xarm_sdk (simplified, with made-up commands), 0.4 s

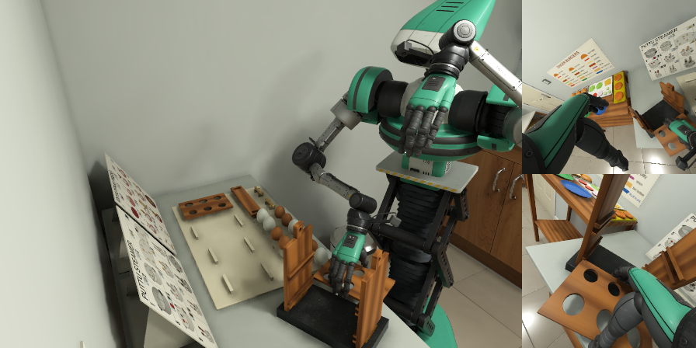R 454 9 58, 2 15 -99, 100 4 2, 96, tips 14 -23 118, 22 112 120, 4 111 123, -12 111 120, -28 106 101. L 457 125 512, 0 0 -100, -100 0 0, 96, tips 15 12 123, 21 -106 124, 4 -106 125, -13 -107 122, -28 -104 102. Base. Camera 1245 402 829, -66 -61 -44, -66 75 -4
right.set_servo_cartesian([454.0, 9.5, 57.5, 178.6, -8.4, 92.5])
right.set_gripper_position(850)
right.move_thumb(14.2, -23.0, 117.7)
right.move_index(21.9, 112.0, 120.1)
right.move_middle(4.4, 111.3, 122.9)
right.move_ring(-11.6, 111.3, 119.9)
right.move_little(-28.0, 105.9, 101.2)
left.set_servo_cartesian([456.6, 124.8, 511.8, 179.9, -0.1, -90.0])
left.set_gripper_position(850)
left.move_thumb(15.1, 12.0, 123.1)
left.move_index(21.1, -105.7, 124.2)
left.move_middle(4.0, -106.2, 125.3)
left.move_ring(-12.5, -106.9, 121.6)
left.move_little(-28.1, -104.4, 102.2)
base.move(0.0, 0.0, 0.0)

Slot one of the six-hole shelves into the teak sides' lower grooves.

right.set_servo_cartesian([456.5, 10.6, 55.9, 178.2, -9.0, 92.6])
right.move_thumb(8.2, -2.8, 122.9)
right.move_index(22.1, 97.4, 124.2)
right.move_middle(5.1, 100.8, 124.3)
right.move_ring(-10.9, 97.4, 123.7)
right.move_little(-28.6, 106.1, 101.3)
left.set_servo_cartesian([456.4, 124.9, 511.7, 179.9, 0.0, -90.0])
